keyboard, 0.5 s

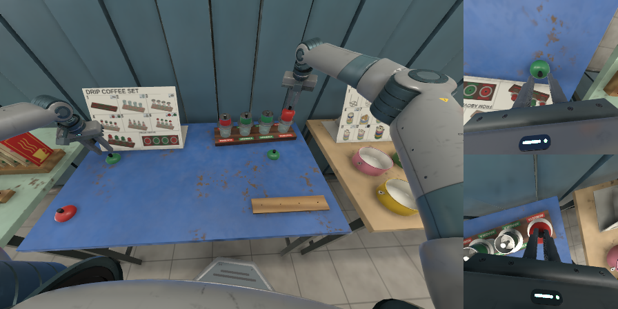R 294 425 687, 8 98 21, 94 0 -35, 14. L -587 530 484, -7 98 19, -94 0 -35, 36. Base. Head 7 49. Camera 601, 0 75 66, 100 0 0

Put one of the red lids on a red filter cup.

R> s1 z17
